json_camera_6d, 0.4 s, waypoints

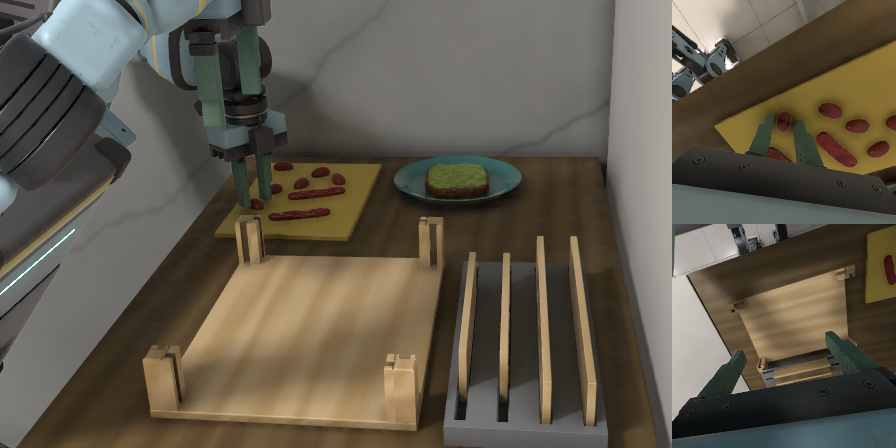R -107 -131 998, 6 92 39, 22 -40 89, 110. L -124 -44 1468, 7 92 39, 76 -30 57, 28. Base. Camera 557, -6 -92 -39
{"right": {"position": [-0.107, -0.131, 0.998], "rotation": [-0.973, -0.030, 0.228, 0.221, -0.396, 0.891], "gripper": 0.110}, "left": {"position": [-0.124, -0.044, 1.468], "rotation": [-0.641, -0.256, 0.724, 0.764, -0.298, 0.572], "gripper": 0.028}, "base": [0.000, 0.000, 0.000]}

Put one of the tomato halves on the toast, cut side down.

{"right": {"position": [-0.107, -0.131, 0.998], "rotation": [-0.973, -0.030, 0.228, 0.221, -0.396, 0.891], "gripper": 0.110}, "left": {"position": [-0.124, -0.041, 1.469], "rotation": [-0.642, -0.255, 0.723, 0.764, -0.298, 0.572], "gripper": 0.025}, "base": [0.000, 0.000, 0.000]}
